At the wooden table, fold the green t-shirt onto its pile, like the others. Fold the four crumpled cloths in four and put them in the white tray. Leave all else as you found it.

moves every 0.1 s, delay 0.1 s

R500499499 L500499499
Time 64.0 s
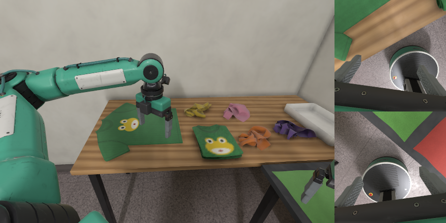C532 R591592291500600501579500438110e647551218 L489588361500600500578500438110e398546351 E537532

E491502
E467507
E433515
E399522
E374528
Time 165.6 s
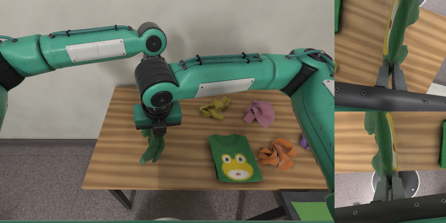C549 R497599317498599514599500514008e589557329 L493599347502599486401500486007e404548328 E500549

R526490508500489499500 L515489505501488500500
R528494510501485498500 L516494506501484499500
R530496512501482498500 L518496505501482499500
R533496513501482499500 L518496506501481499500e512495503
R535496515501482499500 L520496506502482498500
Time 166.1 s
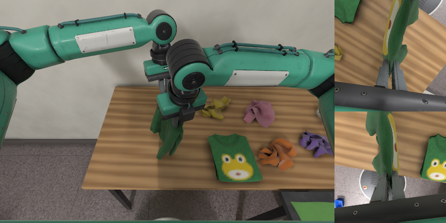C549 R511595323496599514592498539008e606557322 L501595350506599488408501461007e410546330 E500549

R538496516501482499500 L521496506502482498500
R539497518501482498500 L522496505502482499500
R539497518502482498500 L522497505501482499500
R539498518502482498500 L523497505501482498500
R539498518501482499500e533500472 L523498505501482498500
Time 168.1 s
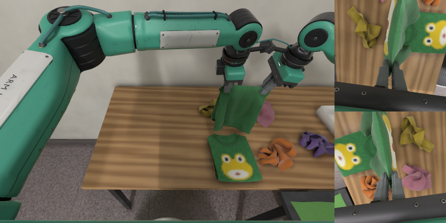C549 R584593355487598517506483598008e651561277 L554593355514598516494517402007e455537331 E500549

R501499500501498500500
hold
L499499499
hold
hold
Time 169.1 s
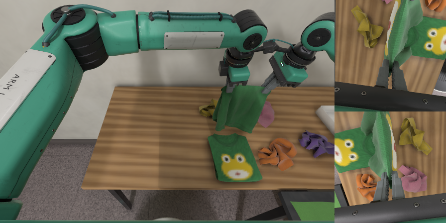C549 R585593355486597517502483598008e651561276 L555593355514597517499518402007e455537331 E500549

hold
hold
hold
R499499499
hold
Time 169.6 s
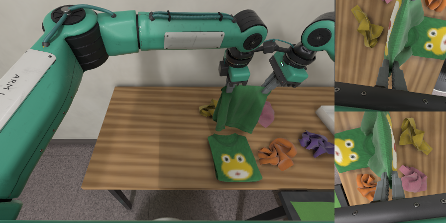C549 R585593355486597518502483598008e651561276 L555593355514598517499518402007e455537331 E500549

hold
hold
hold
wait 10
R499501499500500498500 L498501498500500501500
R499504498501499497500 L498504498501499502500
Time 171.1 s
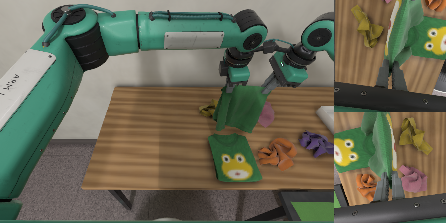C549 R585593355486597518502483598008e651561277 L555593355514598517499518402007e455537331 E500549

R498508497501499497500 L497508497501498503500
R499511496501500497500 L496511496501498503500
R498514496501500497500 L496514495501499503500
R498515496502500497500 L496516495502499503500
R498516495502500497500 L497517494502499503500e506503499
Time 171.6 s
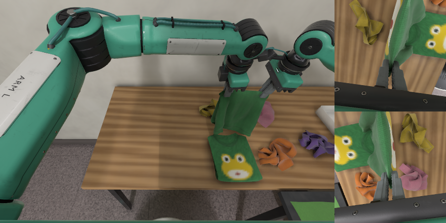C549 R585599354491598519500481598008e651563276 L553599354508598519500519402007e457538331 E500549

R499516494502500497500 L498516493502499502500
R499516493502500498500 L498515492502499502500
R499516491504500499500 L498516490504499501500
R500516487505500500500 L498516487505499500500
R500516484505500500500 L499516484505499500500
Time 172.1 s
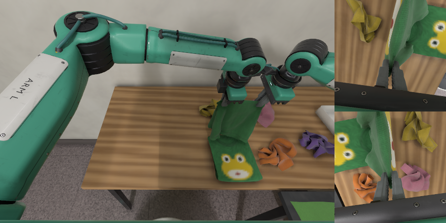C549 R585608351495597524500476597008e653565271 L553608350505597524500525403007e458540330 E500549

R499516482505499500500 L499517482505500500500
R499517480505499500500 L499518480505500500500
R500518479505500500500 L499518479505500500500e507503499
R500518479505500500500 L500518479504499500500e510502498
R500518479505500500500 L500517479504499500500
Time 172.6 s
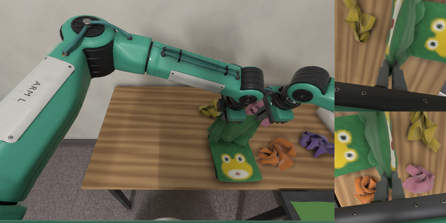C549 R585618341495594533499467594007e657566260 L553618341505594533501533406007e461541330 E500549

R500517480504500500500 L499517480505500500500
R500517480504500501500 L499517480505500500500
R499517481505499501500 L499518481505500500500
R500517481505499500500 L499518481505500500500
R500517481505500500500 L499517481505500500500
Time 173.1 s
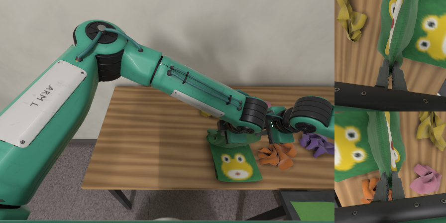C549 R585628332494591541499459591007e659565250 L553628331505591541501541409007e467544329 E500549

R499517480505500500500 L499517481505500500500
R499517480505500501500 L499517481505500500500e511516498
R500516481505500501500 L499517480505500499500e509526499
R500516481504500500500 L499516480505500499500e506531500
R500515481504500500500e501496495 L499516482505500500500e506532499
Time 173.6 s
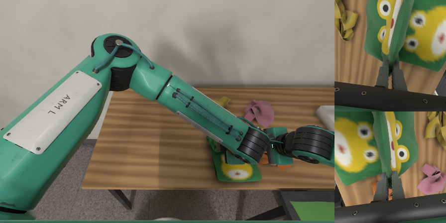C549 R585637322493587548499451587007e660563242 L553637322506587549501549413007e472554328 E500549

R500514482505499500500e500496488 L500515482505501500500e505532496
R500513481505499501500e501498486 L500514482505501500500e504533495
R500513479504500501500 L500512482505500499500e505534495
R499512482504500501500 L500513482504500499500e505533494
R500512484504499500500 L500512483504500500500e505532493
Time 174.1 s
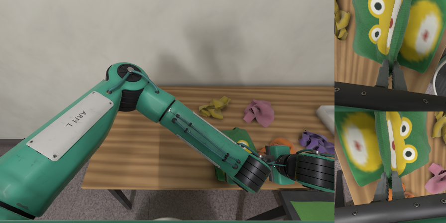C549 R585645313491583555499445583007e661561237 L553645313507583556501556417007e474571327 E500549

R500511485504499500500 L499510485504500500500e503530493
R500508487504500501500 L499509487504501499500e504520494
R499506489 L499507489503501499500e506510495
R500505490501500500500 L499505490502500500500
R500505492501500500500 L499504492
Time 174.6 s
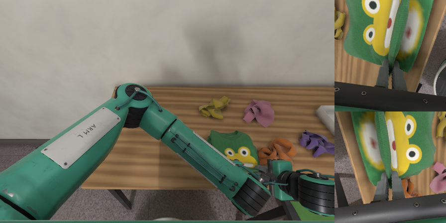C549 R585650307490580560499440580007e661560235 L554650306508580560501560420007e476580324 E500549

R499504493 L499504493501500500500
R499503494501500500500 L499503495501500500500e502508497
L499502496501500500500e500511497
R499500497 Le499508498
hold
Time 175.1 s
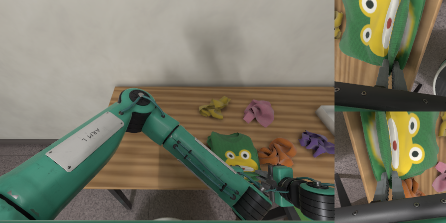C549 R585651304490579561499439579007e661560234 L554652304508579561501561421007e477583322 E500549

L499499499
hold
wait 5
R500497503498500499500 L499497502498500500500
R500493506496500499500 L499493505496499500500
R500488511496500499500 L498488511496499500500
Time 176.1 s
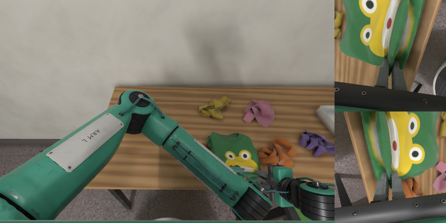C549 R585651305490580559499440580007e661561235 L554651305508580560501560420007e475583323 E500549

R499484515496501499500 L499484515496499500500
R498480518495501499500 L499480518495500500500
R498477519495500499500 L499478520495500500500
R498476520495500499500 L498476521496500501500
R499476520496501499500 L498476521496499501500
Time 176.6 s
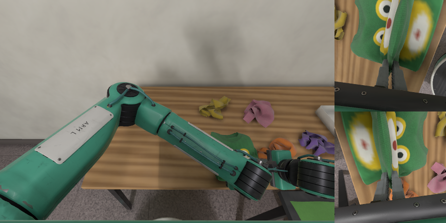C549 R585642314492585552499448585007e661561238 L553642314507585553501553415007e469577327 E500549

R499475520495501499500 L499475519495499500500
R499474520494500499500 L499474519494500500500
R499471521494500499500 L499471520494500500500
R499468521494501499500 L498467522494499500500e489480506
R498465521494501499500 L498464521494500501500e491480505
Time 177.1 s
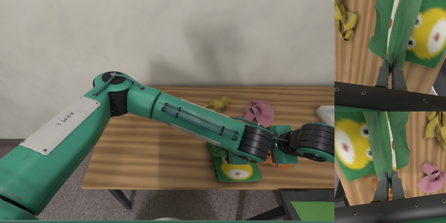C549 R585628325493590543499457590007e660562245 L553628324506590544501544410007e462570331 E500549

R498463522494500499500 L498463522494500501500e492482504
R498463523495500499500 L498464522494500500500e494483503
R498463523495500499500 L498464522494499500500e496485502
R498465522494501499500 L498465522494499500500e498486501
R498468522494501499500e491502531 L498468522494500500500e498485502
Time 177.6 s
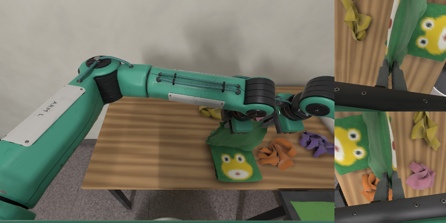C549 R585610336495594533499466594007e658562259 L553610336504594533501533406007e459561332 E500549

R498473522494500499500 L498473523494500500500e499487501
R498478522494500499500 L498478522494500501500e502493500
R499482522494501499500 L498482521494500501500e504494500
R499489520494501499500 L498488520495500500500
R498495520496500499500 L498494521496499500500
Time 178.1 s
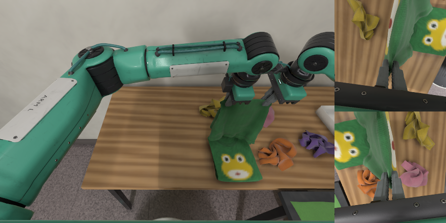C549 R585598348496597522500478598007e652562274 L553598348503597522500522403007e459557332 E500549

R498498522498500499500 L498498522
R499500523498500499500 L498500523498500501500
R499500523498501499500 L497500523498500501500
R499500521498501499500 L497500521498500500500
R498501519498500499500 L498500519498500500500
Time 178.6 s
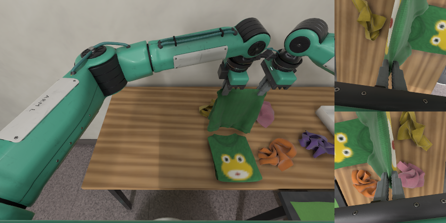C549 R584598360497599517500483599007e646563284 L552598360502598517500517402007e461557331 E500549

R498501514498500499500 L498501514498500500500
R499501509498500499500 L498501509498500500500
R500503505 L498503504
R499506502 L499506501
R499509500 L499510500
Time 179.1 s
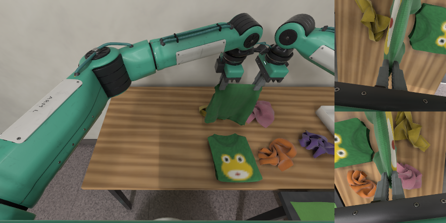C549 R585600367498599513500487599007e644564289 L552600366502599514500514401007e463558331 E500549

R499511499 L499512499
R499513499 L498513499
R499512499 L498512499
R499509499 L498509500
R499506499 L499506499
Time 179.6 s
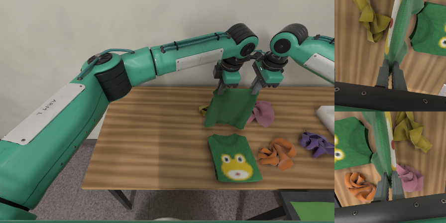C549 R584606367498599514500486599007e644566288 L552606367502599514500514401007e463562331 E500549

hold
hold
hold
hold
hold
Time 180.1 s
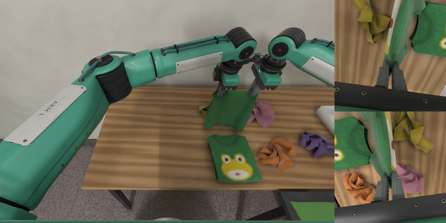C549 R584608367498599514500486599007e644567288 L553608367502599514500514401007e463562331 E500549

hold
hold
hold
hold
hold
